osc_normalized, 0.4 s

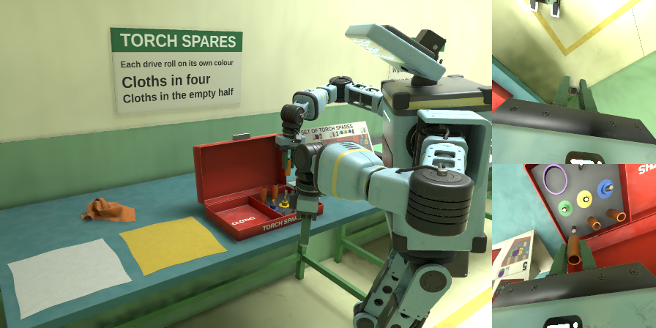R 415 -243 157, 1 0 -100, 79 61 1, 23. L 304 365 183, 1 1 -100, 0 100 1, 18. Base. Camera 276 1241 665, 19 -93 -32, -98 -22 4

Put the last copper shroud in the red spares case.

[0.003, -0.003, -0.023, 0.000, 0.000, 0.000, 0.99, 0.000, 0.000, 0.000, 0.000, 0.000, 0.000, 0.76, 0.000, 0.000, 0.000]
